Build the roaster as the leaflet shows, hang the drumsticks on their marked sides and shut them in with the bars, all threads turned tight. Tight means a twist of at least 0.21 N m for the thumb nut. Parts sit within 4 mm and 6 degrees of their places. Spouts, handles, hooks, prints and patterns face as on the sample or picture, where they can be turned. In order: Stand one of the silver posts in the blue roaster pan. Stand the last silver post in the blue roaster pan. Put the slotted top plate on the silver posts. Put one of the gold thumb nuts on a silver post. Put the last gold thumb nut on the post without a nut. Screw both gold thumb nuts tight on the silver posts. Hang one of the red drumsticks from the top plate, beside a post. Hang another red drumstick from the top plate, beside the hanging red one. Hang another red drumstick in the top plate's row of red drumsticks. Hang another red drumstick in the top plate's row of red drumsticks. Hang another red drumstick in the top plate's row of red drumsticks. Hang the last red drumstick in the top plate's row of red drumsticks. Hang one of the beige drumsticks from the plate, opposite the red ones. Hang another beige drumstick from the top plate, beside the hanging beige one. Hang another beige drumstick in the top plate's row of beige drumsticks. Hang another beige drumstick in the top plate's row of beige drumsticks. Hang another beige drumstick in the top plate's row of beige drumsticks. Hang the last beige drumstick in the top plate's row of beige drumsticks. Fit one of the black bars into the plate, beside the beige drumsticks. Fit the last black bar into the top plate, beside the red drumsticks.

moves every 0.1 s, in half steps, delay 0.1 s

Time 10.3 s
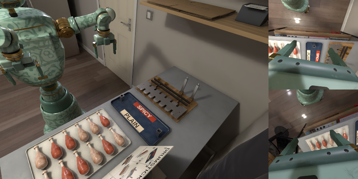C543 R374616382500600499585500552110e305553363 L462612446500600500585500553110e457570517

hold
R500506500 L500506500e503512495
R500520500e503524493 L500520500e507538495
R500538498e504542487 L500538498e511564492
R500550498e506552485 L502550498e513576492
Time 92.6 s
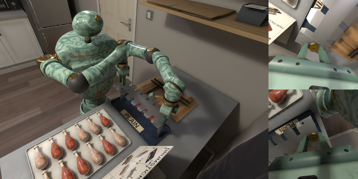C543 R488646420501600499438501579036e443601366 L548646353501600501532498595036e532595423

R500498502500384500500 L500498502500384500500
R498500500500384500500 L500500500500384498500
R498498500500386500500 L500500500500386498500
R498500500498386500500 L498498500498386500500
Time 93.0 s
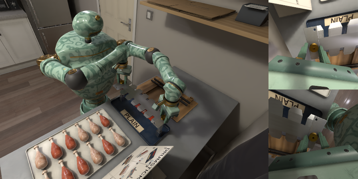C543 R488646420501600499400501505036e442596366 L548646353502600501450500587036e532595423

R500498502498386500500 L498498502498384500500
R500500502500386500500 L500498502500384500500e504510501
R500500500500386500500 L500498500500386500500
R498498500500386500500 L500500500500386500500
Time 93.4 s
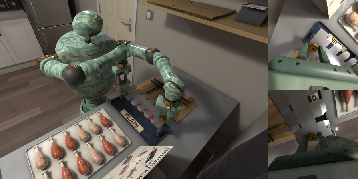C543 R488647420501600499430500429036e441591367 L548646353501600501402501520036e533597423

R498498502500386502500 L498500502500386500500
R498498502500384500500 L498498502500386500500
R500500500500384500500e498492502 L500498500500384500500
R500500500500386500500 L500498500500384500500
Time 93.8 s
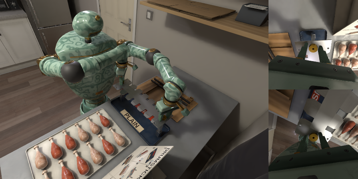C543 R488646420500600499516499401036e440588367 L548646353501600501427501432036e533597424

R500500500500384500500 L498500500500384500500
R498498502500384500500 L498500502500386500500
R498498500500384500500 L498498502500386500500
R498500500500384500500 L500498500500384500500
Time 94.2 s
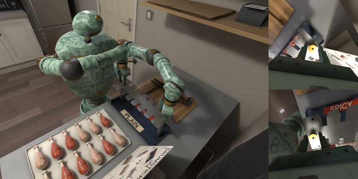C543 R488646420501600499579499439036e439585368 L548646353501600500491501400036e534598424

R500500500500386500500 L500500500500384500500
R500498502500386500500 L498500500500384500500
R500498502498386500500 L498498502500386500500
R498500502498386500500 L500498502500386500500
